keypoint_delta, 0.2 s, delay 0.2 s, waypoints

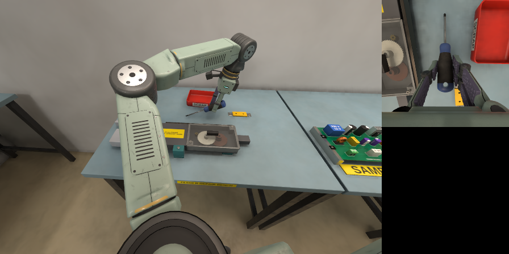R 110 378 515, -23 97 4, 15 0 99, 31. Base. Head -17 45. Camera 458, 0 71 71, 100 0 0

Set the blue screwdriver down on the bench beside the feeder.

R496549502553506523543506461 B500501500 E502497
